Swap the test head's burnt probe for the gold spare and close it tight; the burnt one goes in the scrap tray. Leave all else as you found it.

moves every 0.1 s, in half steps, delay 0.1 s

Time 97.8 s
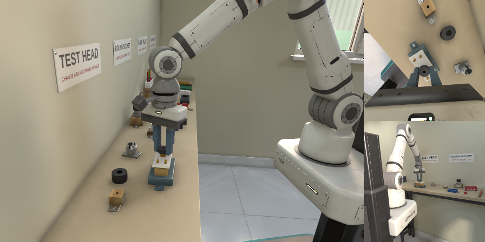C520 R489573394500600500427500568026e565462412

R500500500502582501500
hold
R500500500500508500500
hold
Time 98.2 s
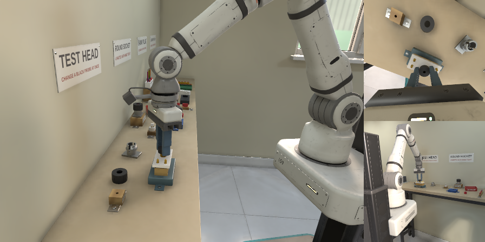C520 R489573394500600500456500590026e565462412

hold
R500500500502500501510
R500500500502500501508
hold
hold
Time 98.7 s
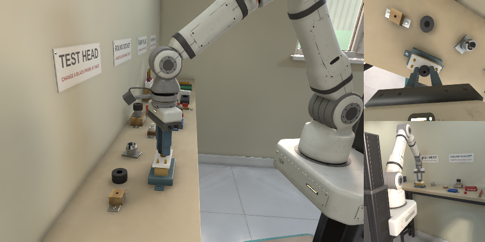C520 R489573394500600500456500590034e565462412

R500500500500496500500
R500500500500462500500
R500500500498418499500
R500498500498390499500
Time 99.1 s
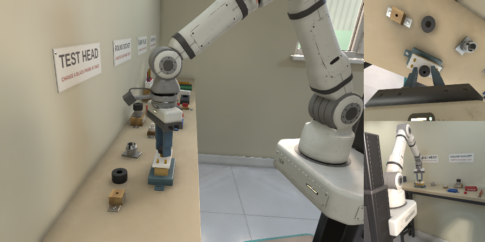C520 R489573394500600500441500581034e565462412

R500498500500384500500
R500500500500382500500
R500500500500382500500
R500500500498382499500
